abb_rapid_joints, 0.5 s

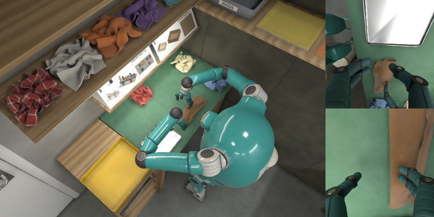R joints 57 46 -50 109 -114 99 66, 412 -151 39, -1 1 -100, -100 0 1, 83, tips 0 -51 146, 12 50 147, -12 50 147. L joints 69 46 -60 129 -105 85 92, 318 37 105, 0 -26 -97, 100 -1 0, 40, tips 0 29 146, 12 -28 147, -12 -28 147. Torso joints 477. Base. Camera 11 637 1422, 30 -41 -86, -79 -61 1
T_ROB_R: MoveAbsJ [56.8,45.5,-50.0,109.1,-114.0,98.9,65.6], vmax, fine, tool0;
T_ROB_R: g_MoveTo 83.3;
T_ROB_R: Set_thumb [0.0,-50.6,145.7];
T_ROB_R: Set_index [11.5,49.8,146.7];
T_ROB_R: Set_middle [-11.5,49.8,146.8];
T_ROB_L: MoveAbsJ [69.1,45.9,-60.1,128.5,-104.6,84.8,91.6], vmax, fine, tool0;
T_ROB_L: g_MoveTo 40.4;
T_ROB_L: Set_thumb [0.0,29.3,146.0];
T_ROB_L: Set_index [11.5,-28.2,147.1];
T_ROB_L: Set_middle [-11.5,-28.0,147.1];
Set_torso [477.4];
Set_base [0.0,0.0,0.0];

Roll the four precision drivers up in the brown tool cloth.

T_ROB_R: MoveAbsJ [56.2,45.4,-50.4,108.7,-114.8,98.1,65.2], vmax, fine, tool0;
T_ROB_R: g_MoveTo 83.9;
T_ROB_R: Set_thumb [0.0,-50.9,145.7];
T_ROB_R: Set_middle [-11.5,49.6,146.8];
T_ROB_L: Set_thumb [0.0,28.9,145.9];
T_ROB_L: Set_index [11.5,-27.9,147.0];
T_ROB_L: Set_middle [-11.5,-27.6,147.0];
Set_base [-0.1,0.0,0.0];
